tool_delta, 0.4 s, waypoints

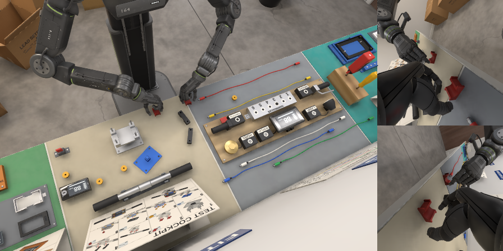R -61 983 485, 21 87 -45, 91 0 41, 27, tips 13 12 104, 13 66 105, 5 37 63, -8 34 55, -17 33 50. L 89 984 550, 15 87 -47, 95 0 31, 26, tips 13 -12 104, 13 -66 105, 5 -37 63, -8 -34 55, -18 -33 50. Base. Camera 1015, 8 92 39, 100 -9 0

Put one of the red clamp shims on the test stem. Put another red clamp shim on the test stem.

R506504518500500500501t500500500i500500500m500500499r500500500l499500500 L505498517500500500501t500500500i500500500m500500499r500500500l500501500 B500500500
